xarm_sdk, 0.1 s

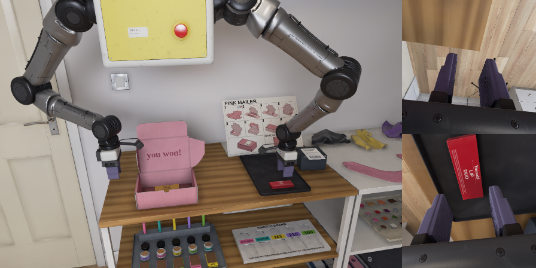R 178 -455 79, 0 0 -100, 100 10 0, 48. L 40 207 177, 0 0 -100, -99 -10 0, 30. Base. Camera -875 -98 677, 93 -1 -37, -2 -100 -3
right.set_servo_cartesian([177.5, -455.1, 79.1, 179.8, 0.1, 95.7])
right.set_gripper_position(434)
left.set_servo_cartesian([39.6, 207.4, 176.8, -179.7, -0.1, -84.0])
left.set_gripper_position(274)
base.move(0.0, 0.0, 0.0)

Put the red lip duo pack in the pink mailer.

right.set_servo_cartesian([177.4, -454.0, 75.1, 179.8, 0.6, 95.2])
right.set_gripper_position(407)
left.set_servo_cartesian([39.8, 207.2, 176.7, -179.8, -0.1, -84.0])
base.move(0.0, -0.2, 0.0)
